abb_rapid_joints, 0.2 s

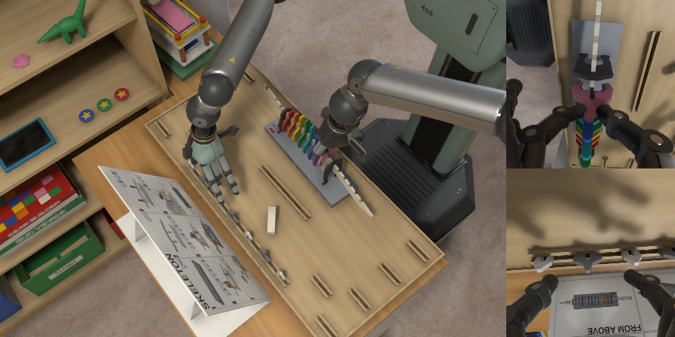R joints 98 10 -121 47 -63 21 41, 742 -167 87, 17 3 -98, -2 100 3, 71, tips 0 -45 145, 23 102 130, 0 44 146, -23 103 129. L joints 116 19 -113 106 -59 23 -4, 484 16 173, -5 -17 -98, 100 -6 -4, 8, tips 0 15 144, 23 -78 145, 0 -12 146, -23 -86 142. Torso joints 684. Base. Camera 971 438 1258, -25 -40 -88, -79 61 -5
T_ROB_R: MoveAbsJ [98.0,10.4,-121.4,47.2,-62.9,20.5,41.4], vmax, fine, tool0;
T_ROB_R: g_MoveTo 70.9;
T_ROB_R: Set_thumb [0.0,-44.8,145.0];
T_ROB_R: Set_index [23.0,102.2,129.5];
T_ROB_R: Set_middle [0.0,43.8,146.4];
T_ROB_R: Set_ring [-23.0,102.5,129.1];
T_ROB_L: MoveAbsJ [116.4,19.4,-113.3,106.0,-59.3,23.3,-4.2], vmax, fine, tool0;
T_ROB_L: g_MoveTo 8.5;
T_ROB_L: Set_thumb [0.0,14.7,144.1];
T_ROB_L: Set_index [23.0,-78.5,145.0];
T_ROB_L: Set_middle [0.0,-11.5,145.6];
T_ROB_L: Set_ring [-23.0,-86.1,141.9];
Set_torso [683.6];
Set_base [0.0,0.0,0.0];

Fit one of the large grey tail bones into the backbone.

T_ROB_R: MoveAbsJ [96.8,9.4,-122.1,44.8,-62.1,20.7,40.9], vmax, fine, tool0;
T_ROB_R: g_MoveTo 71.6;
T_ROB_R: Set_thumb [0.0,-45.8,144.9];
T_ROB_R: Set_index [23.0,101.6,129.8];
T_ROB_R: Set_middle [0.0,44.2,146.4];
T_ROB_R: Set_ring [-23.0,102.6,129.0];
T_ROB_L: MoveAbsJ [116.4,19.5,-113.3,106.0,-59.3,23.3,-4.2], vmax, fine, tool0;
T_ROB_L: g_MoveTo 0.0;
T_ROB_L: Set_thumb [0.0,4.5,139.6];
T_ROB_L: Set_index [23.0,-77.5,145.1];
T_ROB_L: Set_middle [0.0,6.1,137.4];
T_ROB_L: Set_ring [-23.0,-89.1,139.8];
Set_base [0.0,0.1,0.0];
